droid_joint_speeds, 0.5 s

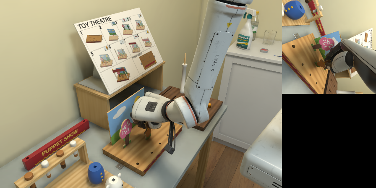R joints -35 33 137 66 -60 -33, 548 145 78, 37 -45 -81, 90 37 20, 0, tips 21 55 176, 33 77 177, 10 75 178, -14 61 79, -31 59 72. Torso joints 576. Base. Camera 73 630 610, 62 -60 -50, -70 -71 -2

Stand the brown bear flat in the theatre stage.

[0.00, 0.04, 0.01, -0.04, -0.08, 0.09, 0.99, -0.004, -0.037, 0.013, 0.003, 0.019, 0.006, 0.004, 0.025, 0.013, 0.000, 0.000, 0.000, 0.000, 0.000, 0.000, 0.000, 0.000, 0.000, 0.000]
